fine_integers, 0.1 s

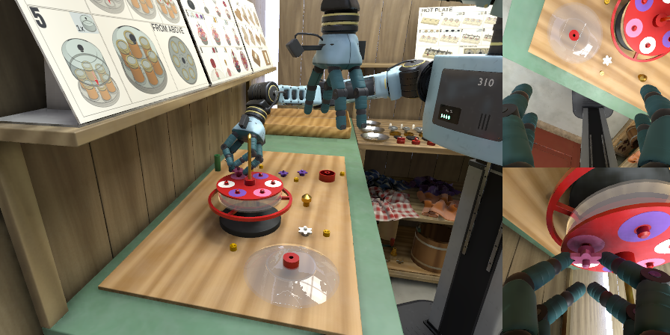R 655 -144 146, 47 48 -74, -72 69 -1, 27, tips 19 -21 131, 19 21 131, -19 9 127, -19 -8 127. L 517 77 316, 0 0 -100, 0 -100 0, 112, tips 19 66 131, 19 -66 131, -19 -66 131, -19 66 131. Base. Camera 795 584 427, -22 -91 -36, -97 24 -1
65494,-14359,14560,-9622,22380,3599,2652,1870,-2137,13074,1857,2135,13074,-1857,854,12682,-1857,-848,12741,51667,7730,31581,-31404,-8,34,11170,1857,6610,13104,1857,-6608,13104,-1857,-6608,13104,-1857,6614,13101,0,0,0

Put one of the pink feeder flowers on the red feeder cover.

65496,-14375,14261,-9627,22370,3591,1766,1870,-1937,12974,1857,1835,12974,-1857,805,12677,-1857,-766,12685,51667,7722,31580,-31404,-7,21,11170,1857,6610,13104,1857,-6608,13104,-1857,-6608,13104,-1857,6614,13101,4,1,0
